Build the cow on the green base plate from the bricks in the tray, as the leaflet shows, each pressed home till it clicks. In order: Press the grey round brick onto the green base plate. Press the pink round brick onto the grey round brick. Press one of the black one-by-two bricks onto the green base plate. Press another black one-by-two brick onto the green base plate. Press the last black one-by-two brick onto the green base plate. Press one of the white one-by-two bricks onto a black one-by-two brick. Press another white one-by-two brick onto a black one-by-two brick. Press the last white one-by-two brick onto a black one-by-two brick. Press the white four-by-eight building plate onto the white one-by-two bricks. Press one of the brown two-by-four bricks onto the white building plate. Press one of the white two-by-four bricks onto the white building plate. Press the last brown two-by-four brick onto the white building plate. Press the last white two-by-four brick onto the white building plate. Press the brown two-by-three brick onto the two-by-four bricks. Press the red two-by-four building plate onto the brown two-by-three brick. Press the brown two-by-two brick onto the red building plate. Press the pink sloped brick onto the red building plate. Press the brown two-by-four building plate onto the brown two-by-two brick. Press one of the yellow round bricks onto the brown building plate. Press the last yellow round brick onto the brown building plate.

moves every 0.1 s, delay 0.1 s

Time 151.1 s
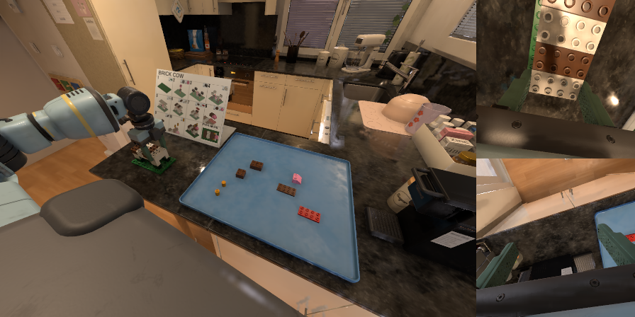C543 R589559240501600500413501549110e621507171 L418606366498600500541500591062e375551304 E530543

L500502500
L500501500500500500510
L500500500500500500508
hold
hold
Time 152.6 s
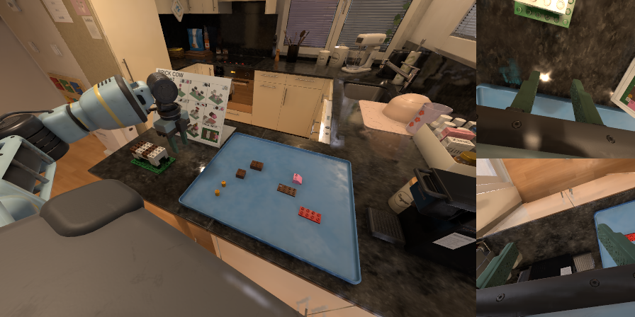C543 R589558240501600500413501549110e621507170 L451597364499600501541500591043e391554319 E530543

L559505497
L559505497500499499500e543506522
L560505497e545504519
L560504497
L559505497500499500500
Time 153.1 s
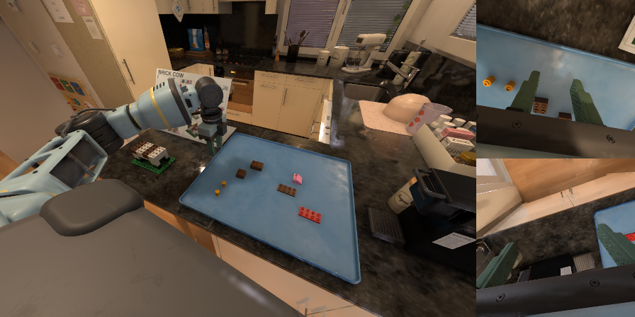C543 R589558240501600500413501549110e621507170 L484600364499600500539500592043e416559331 E530543

L559506497
L558506497
L553509498500499499500
L544512498
L529515499
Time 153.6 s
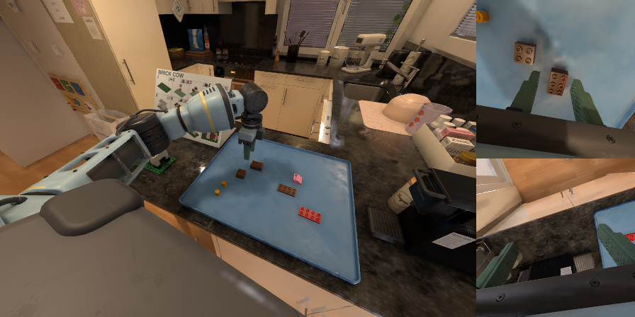C543 R589558240501600500413501549110e621507170 L513604363500600500538501593043e443561334 E530543

L514515499501500500500
L504510500
L501504500
hold
L500501500
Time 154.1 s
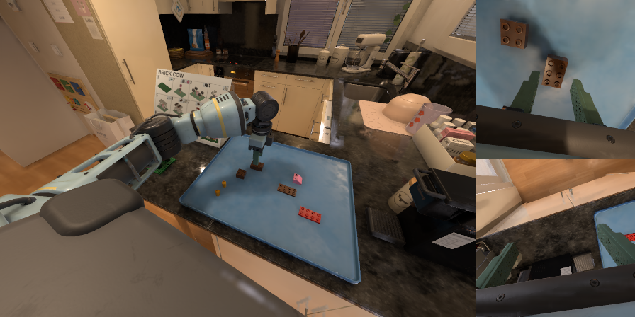C543 R589558240501600500413501549110e621507170 L517609363500600500537500593043e447563334 E530543

hold
hold
L500505499e498499501
L500510498501500500500
L500515498
L500516500
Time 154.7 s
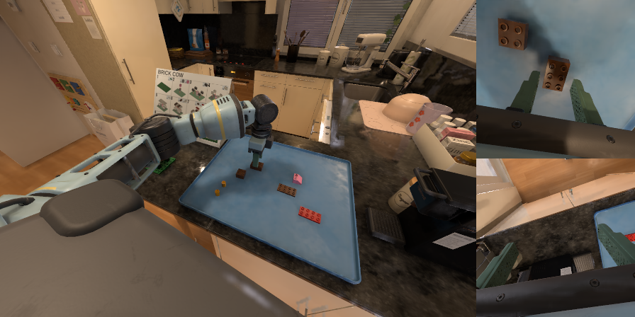C543 R589558240501600500413501549110e621507170 L517612362500600501538499593043e446564334 E530543

L499516500
L500511500
L500506500
L500503500500500501477
hold
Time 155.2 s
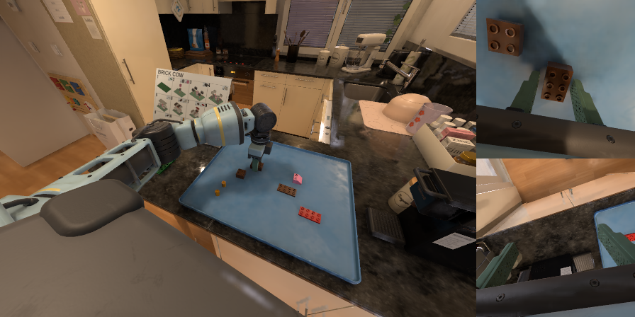C543 R589558240501600500413501549110e621507170 L517618362499600501538499593033e446566333 E530543

hold
hold
L500499500
L500491500
L498481500
L489471501
